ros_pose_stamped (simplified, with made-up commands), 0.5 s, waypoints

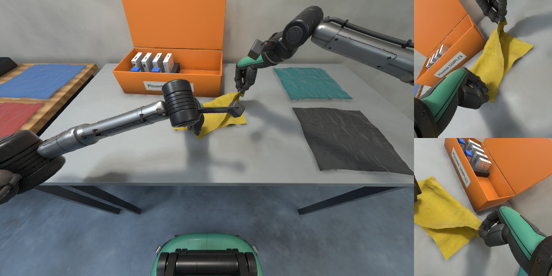R 618 -124 82, -2 0 -100, 84 55 -2, 0, tips 15 46 121, 18 58 125, 4 55 124, -12 51 122, -28 53 109. L 489 31 21, 1 1 -100, -100 0 -1, 3, tips 15 -38 125, 21 -56 125, 4 -56 125, -13 -56 121, -28 -58 109. Base. Head 0 38. Camera 197 0 369, 60 0 -80, 0 -100 0
right_pose: {position: {x: 0.6177, y: -0.1243, z: 0.0819}, orientation: {x: -0.477, y: -0.879, z: 0.007, w: 0.008}}
right_gripper: {position: 0.0000}
right_thumb: {thumb_x: 0.0152, thumb_y: 0.0464, thumb_z: 0.1210}
right_index: {index_x: 0.0175, index_y: 0.0577, index_z: 0.1249}
right_middle: {middle_x: 0.0039, middle_y: 0.0550, middle_z: 0.1242}
right_ring: {ring_x: -0.0124, ring_y: 0.0513, ring_z: 0.1219}
right_little: {little_x: -0.0277, little_y: 0.0533, little_z: 0.1094}
left_pose: {position: {x: 0.4893, y: 0.0310, z: 0.0214}, orientation: {x: -0.706, y: 0.708, z: 0.000, w: 0.009}}
left_gripper: {position: 0.0033}
left_thumb: {thumb_x: 0.0146, thumb_y: -0.0378, thumb_z: 0.1245}
left_index: {index_x: 0.0210, index_y: -0.0562, index_z: 0.1254}
left_middle: {middle_x: 0.0036, middle_y: -0.0559, middle_z: 0.1253}
left_ring: {ring_x: -0.0125, ring_y: -0.0560, ring_z: 0.1214}
left_little: {little_x: -0.0280, little_y: -0.0582, little_z: 0.1095}
base: {forward: 0.0000, left: 0.0000, turn_left: 0.000}
head: {pan: -0.001, tilt: 0.665}

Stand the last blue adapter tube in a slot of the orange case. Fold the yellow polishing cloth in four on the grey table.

right_pose: {position: {x: 0.6177, y: -0.1243, z: 0.0817}, orientation: {x: -0.476, y: -0.879, z: 0.007, w: 0.008}}
right_thumb: {thumb_x: 0.0198, thumb_y: 0.0696, thumb_z: 0.1078}
right_index: {index_x: 0.0194, index_y: 0.0393, index_z: 0.1170}
right_middle: {middle_x: 0.0044, middle_y: 0.0480, middle_z: 0.1211}
right_ring: {ring_x: -0.0125, ring_y: 0.0512, ring_z: 0.1219}
right_little: {little_x: -0.0276, little_y: 0.0533, little_z: 0.1094}
left_pose: {position: {x: 0.4825, y: 0.0309, z: 0.0226}, orientation: {x: -0.706, y: 0.708, z: 0.005, w: 0.004}}
left_gripper: {position: 0.0173}
left_thumb: {thumb_x: 0.0155, thumb_y: -0.0294, thumb_z: 0.1245}
left_index: {index_x: 0.0210, index_y: -0.0646, index_z: 0.1255}
left_middle: {middle_x: 0.0038, middle_y: -0.0645, middle_z: 0.1254}
left_ring: {ring_x: -0.0125, ring_y: -0.0650, ring_z: 0.1213}
left_little: {little_x: -0.0278, little_y: -0.0669, little_z: 0.1093}
head: {pan: 0.001, tilt: 0.665}
